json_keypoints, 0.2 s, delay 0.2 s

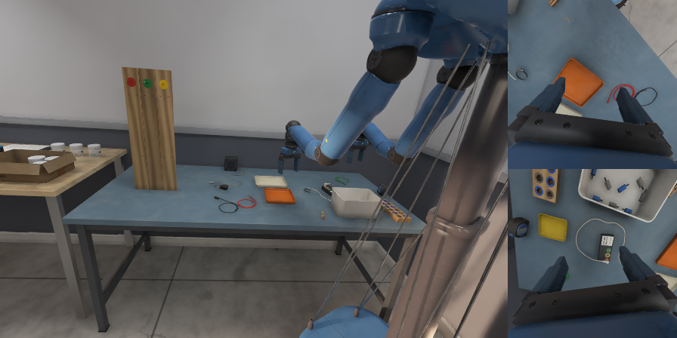R 493 -366 1032, 0 0 -100, 0 100 0, 94. L 572 76 1000, 0 0 -100, 0 100 0, 94. Base. Camera -304 868 1412, 79 -52 -34, -53 -85 7
{"right": {"points": [493.3, -366.2, 1152.3, 493.2, -423.0, 1032.2, 493.2, -309.0, 1032.4]}, "left": {"points": [571.6, 76.1, 1120.4, 571.5, 133.3, 1000.5, 571.5, 19.3, 1000.3]}, "base": [0.0, 0.0, 0.000]}

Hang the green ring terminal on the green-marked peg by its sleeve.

{"right": {"points": [492.9, -364.7, 1152.9, 492.9, -421.7, 1032.9, 492.9, -307.7, 1032.9]}, "left": {"points": [571.4, 77.5, 1120.3, 571.4, 134.5, 1000.4, 571.4, 20.5, 1000.3]}, "base": [36.7, -20.6, 0.205]}
